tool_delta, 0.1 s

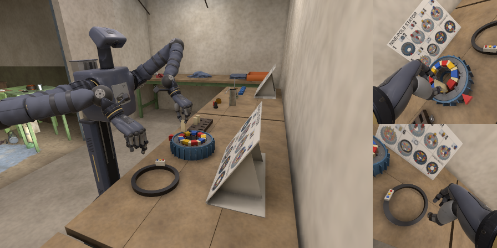R -189 338 635, 0 100 0, 93 0 -37, 18, tips 15 23 124, 15 70 126, 7 44 74, -10 41 66, -21 39 59. L -29 353 965, 3 100 -3, -73 4 68, 9, tips 15 -30 124, 15 -63 125, 6 -45 62, -10 -43 56, -22 -41 51. Base. Camera 505, -1 36 93, 100 4 0

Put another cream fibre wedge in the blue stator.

R500500500500500500499t500501500i500499500m500500500r500500499l500500499 L502500500503502500491t501487496i503513496m500501501r500500500l501501501 B500500500
